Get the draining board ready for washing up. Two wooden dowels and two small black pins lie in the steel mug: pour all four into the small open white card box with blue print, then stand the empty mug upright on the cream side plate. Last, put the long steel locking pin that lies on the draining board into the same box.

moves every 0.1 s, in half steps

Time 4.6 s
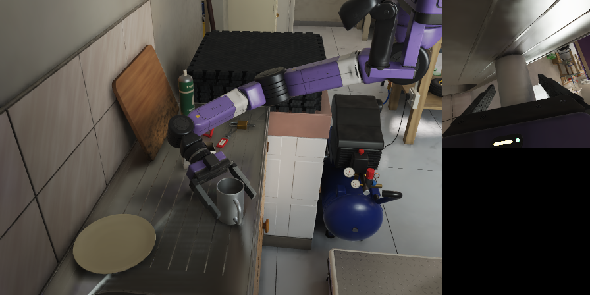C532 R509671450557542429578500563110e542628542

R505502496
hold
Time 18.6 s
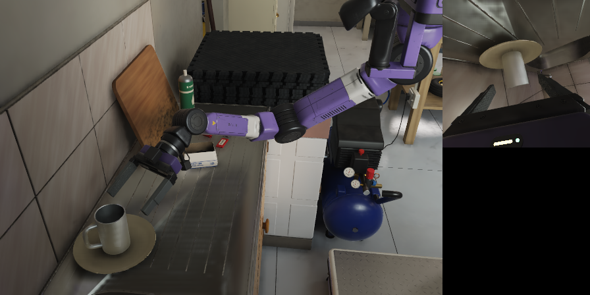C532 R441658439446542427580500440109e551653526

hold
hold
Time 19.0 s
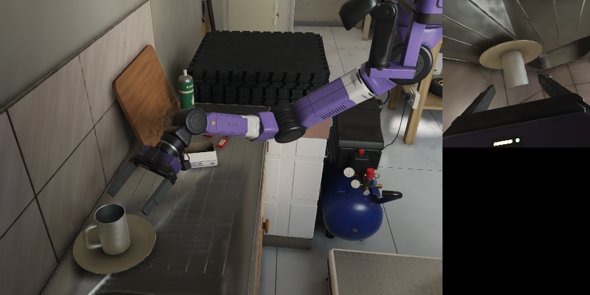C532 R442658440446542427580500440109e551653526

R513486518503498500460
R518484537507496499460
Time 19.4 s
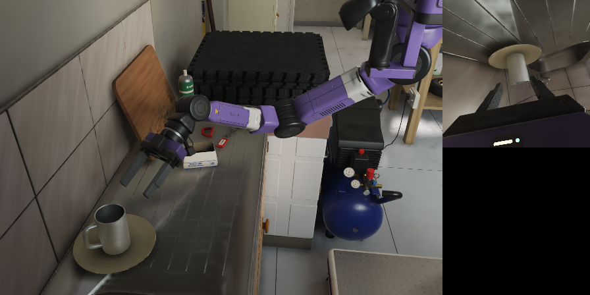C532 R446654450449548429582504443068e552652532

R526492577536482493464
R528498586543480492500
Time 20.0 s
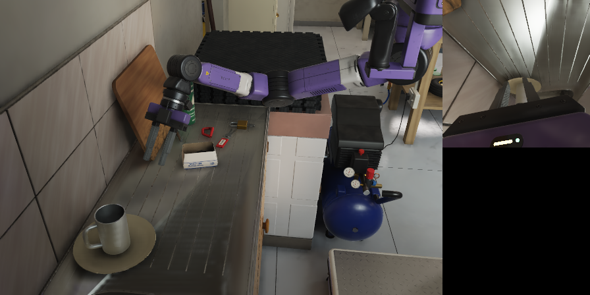C532 R453655481469582453594519471033e546632546

R525508613548478491500
R523512614548478491500
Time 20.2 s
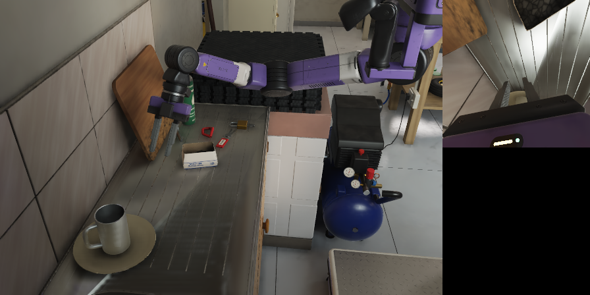C532 R456656494475591466596520483033e545626550

R522514615550478491500
R519516615550478491500e498456520
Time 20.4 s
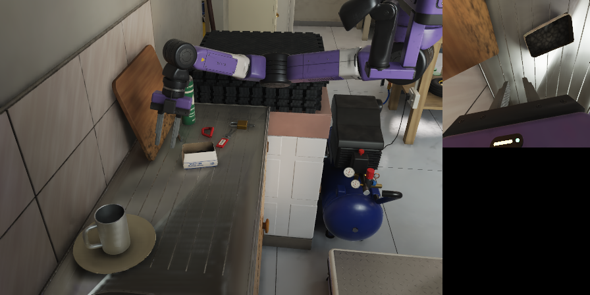C532 R458658507480596482598520495033e545620554

R517516614548478491500e501466517
R516518612548478491500e504474517
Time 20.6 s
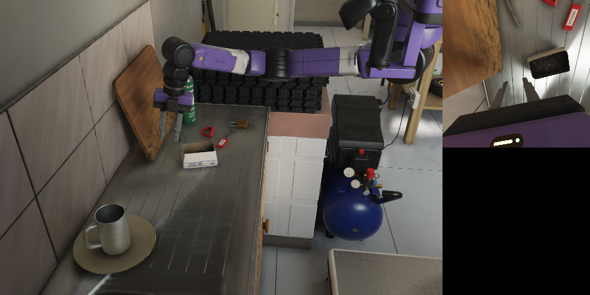C532 R459660520483599498598517506033e545616556

R516520609549478493500
R514524603549480493500
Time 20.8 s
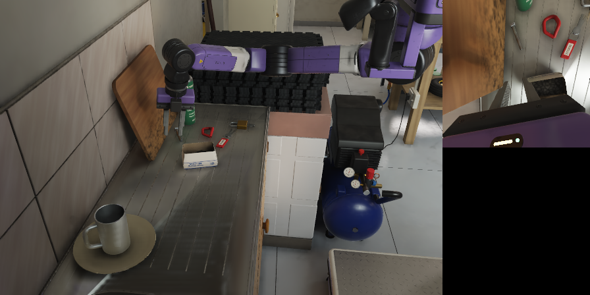C532 R461662532486598514598512517033e546614558

R511526603548480491500
R509532597540482492500
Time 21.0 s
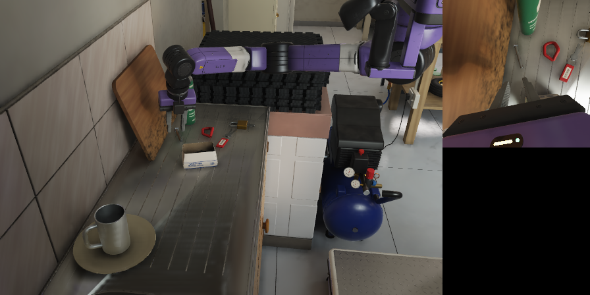C532 R462666544487594530596505526033e546611560

R508536593530486495500
R505542577517492499500
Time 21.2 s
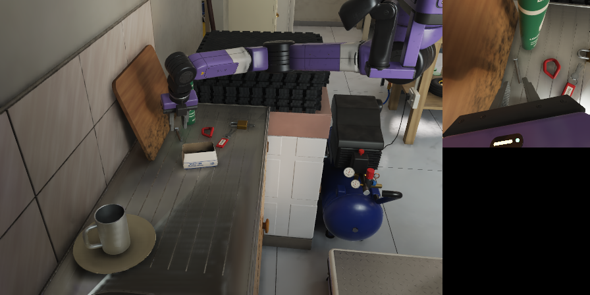C532 R462670554487591538595501531033e548611563

R502546558507498499500
R498538535e507524502
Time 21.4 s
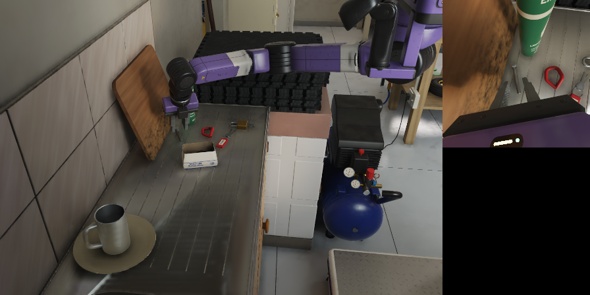C532 R462676561487591540595500531033e550614564

R500524518e506520500
R502512506
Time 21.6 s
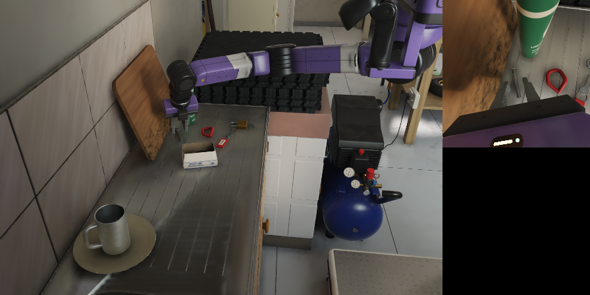C532 R462678562487591540595500531033e550615564

R503504500
hold
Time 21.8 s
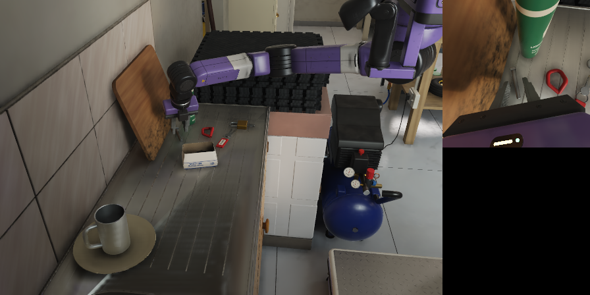C532 R462678562487591540595500531033e551616565

hold
R499504498
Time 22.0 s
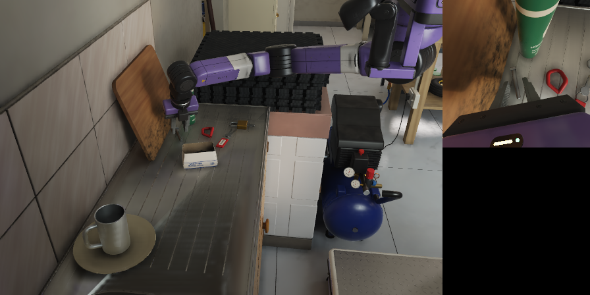C532 R461678562487591540595500531033e551615565

R496510501500502500500
R497516505
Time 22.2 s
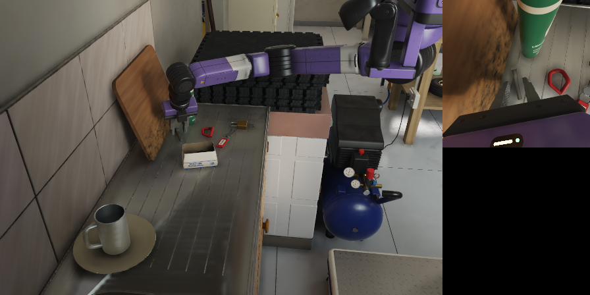C532 R461680562487591540595500530033e550616564

R500518506
R501516504
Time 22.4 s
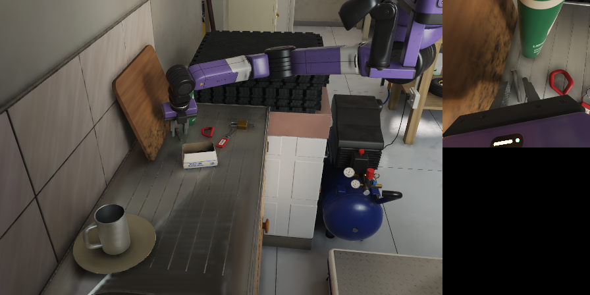C532 R461682563488591540595500530033e550617563

R500510503501500502500
R500504500
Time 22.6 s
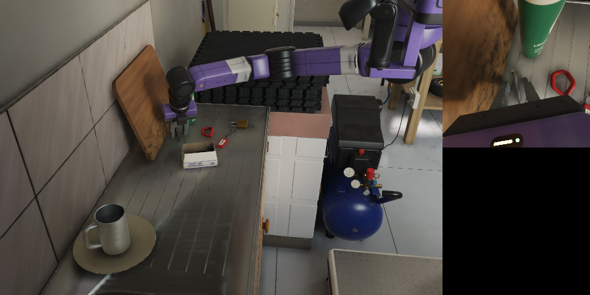C532 R460683564487591540595500530033e550617563

hold
hold
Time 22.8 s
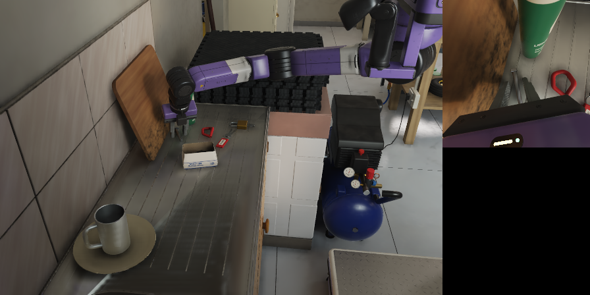C532 R460683564487591540595500530033e550617563

hold
hold
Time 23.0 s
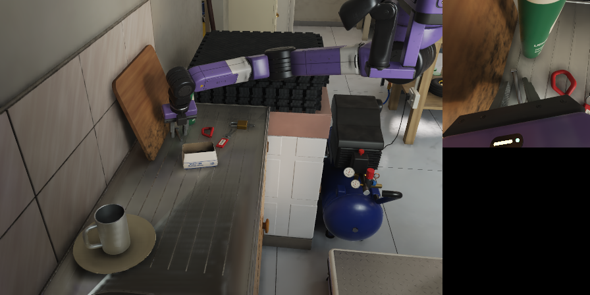C532 R460683564487591540595500530033e550617563

hold
R503500500
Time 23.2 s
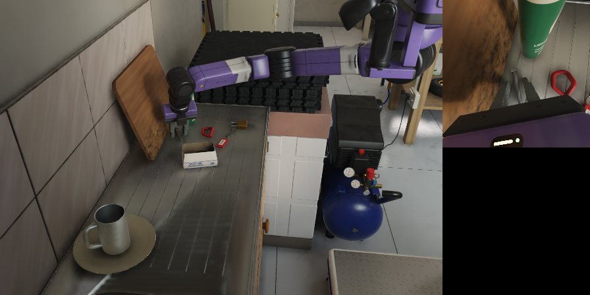C532 R460683564487591540595500530033e550617563

hold
R502498499
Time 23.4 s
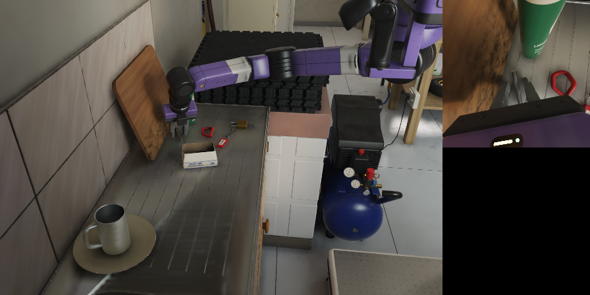C532 R460683564487591540595500530033e550617563

hold
R503498497500500500466
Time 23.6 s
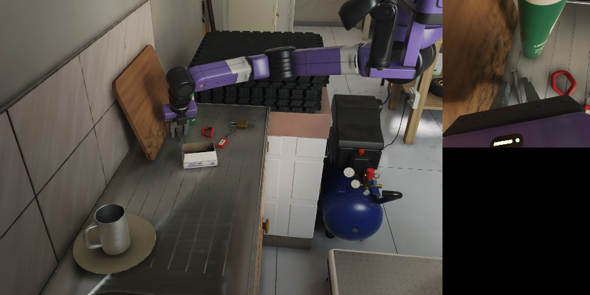C532 R460683564487591540595500530033e550617563

hold
hold
